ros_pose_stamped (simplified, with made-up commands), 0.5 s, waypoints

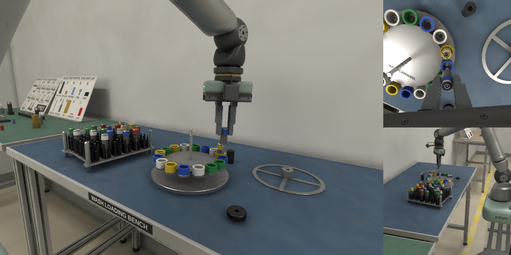R 523 -96 134, 0 0 -100, 62 -79 0, 18. Camera 63 -293 243, 82 53 -21, 55 -84 3
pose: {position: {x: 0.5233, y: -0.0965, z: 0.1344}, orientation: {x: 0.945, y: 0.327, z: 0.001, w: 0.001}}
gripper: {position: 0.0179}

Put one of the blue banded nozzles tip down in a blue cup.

pose: {position: {x: 0.5232, y: -0.0960, z: 0.0894}, orientation: {x: 0.944, y: 0.331, z: -0.001, w: 0.001}}
gripper: {position: 0.0000}
